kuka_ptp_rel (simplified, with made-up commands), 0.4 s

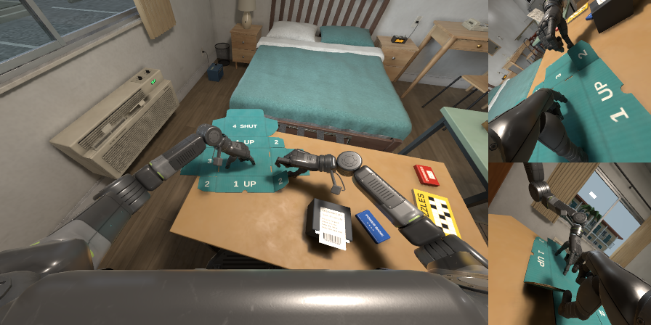R joints 17 48 -30 98 111 -48 -72, 415 -156 862, 17 50 -85, 27 81 52, 24, tips 17 21 105, 16 76 108, 6 44 75, -10 40 66, -21 39 59. L joints 47 21 -57 79 71 -63 -41, 474 12 812, 1 -1 -100, -16 99 -1, 74, tips 15 14 122, 15 -105 123, 6 -44 75, -10 -40 66, -21 -39 60. Torso joints 330. Base. Head 0 54. Camera 68 -3 1411, 58 0 -82, 0 -100 0

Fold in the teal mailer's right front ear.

R: PTP_REL {A1 3.43, A2 -0.80, A3 -5.67, A4 5.39, A5 -6.90, A6 5.00, A7 9.44}
R: GRIP(27.1)
R: SET_thumb({thumb_x -0.1, thumb_y -1.8, thumb_z 1.4})
L: PTP_REL {A1 0.05, A2 -0.02, A3 -0.06, A4 0.19, A5 -0.15, A6 -0.05, A7 0.26}
L: GRIP(58.7)
L: SET_index({index_x 0.0, index_y 4.1, index_z 1.2})
